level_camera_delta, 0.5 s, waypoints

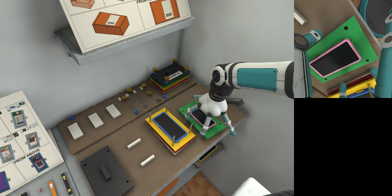R 242 589 465, -3 100 9, -85 2 -53, 133, tips 0 -74 147, 113 -37 129, 44 60 146, -44 60 146, -111 -36 131. Base. Camera 648, -1 70 71, 100 1 0

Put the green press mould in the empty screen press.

R496495509494500499501t500500500i500500500m500500500r500500500l499500498 B500500500
